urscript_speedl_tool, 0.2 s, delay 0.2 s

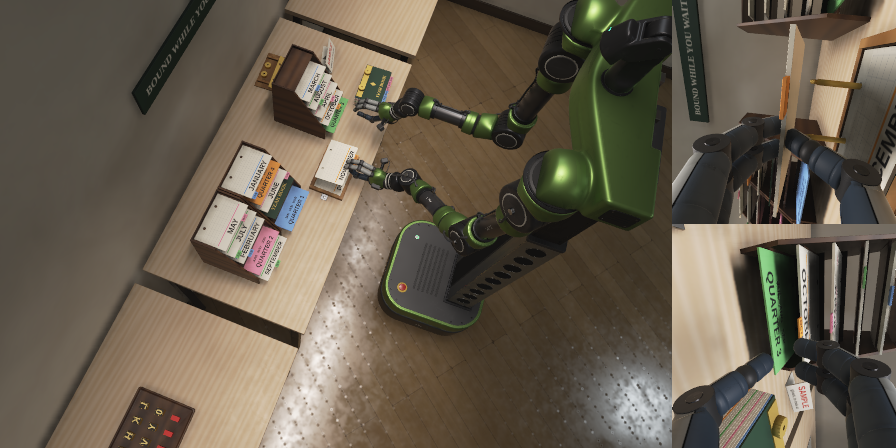R 211 1624 1062, -85 42 32, -39 -91 15, 18, tips 0 -18 145, 12 17 147, -12 17 147. L 168 1624 826, -93 -7 35, -7 100 3, 0, tips 0 8 144, 12 -7 146, -12 -7 146. Base. Camera 1723, 7 94 35, 100 -7 0

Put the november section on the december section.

speedl(in_tool([0.000, 0.000, 0.000, 0.00, 0.00, 0.00]), a=5) # right
rq_move(218) # right
set_thumb([0.000, 0.000, 0.000]) # right
set_index([0.000, 0.000, 0.000]) # right
set_middle([0.000, 0.000, 0.000]) # right
speedl(in_tool([-0.003, 0.042, 0.004, 0.00, 0.00, 0.00]), a=5) # left
rq_move(255) # left
set_thumb([0.000, 0.005, 0.005]) # left
set_index([0.000, 0.008, -0.004]) # left
set_middle([0.000, 0.000, 0.000]) # left
set_base([0.000, 0.000, 0.00])
